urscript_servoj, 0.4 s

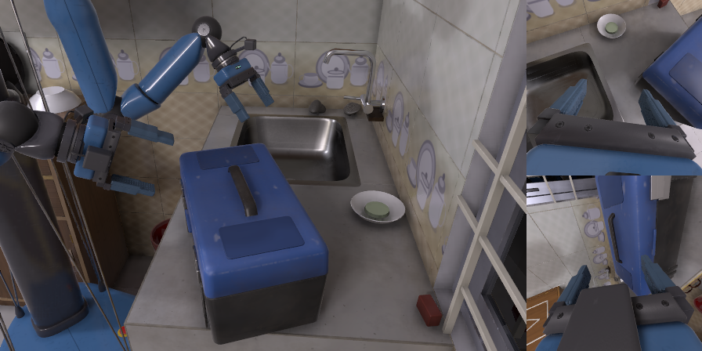R joints -31 11 112 33 -66 59, 502 171 264, 39 82 -43, -18 -39 -90, 94. L joints 67 0 132 29 -102 139, 333 534 219, 60 20 -77, 23 -97 -8, 94. Torso joints 744. Camera 1089 -86 616, -65 55 -52, 65 76 0
servoj([-0.5472, 0.1930, 1.9496, 0.5712, -1.1564, 1.0365]) # right
rq_move(1) # right
servoj([1.1628, 0.0002, 2.3071, 0.5042, -1.7757, 2.4216]) # left
rq_move(0) # left
set_torso([0.744])

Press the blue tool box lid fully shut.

halt
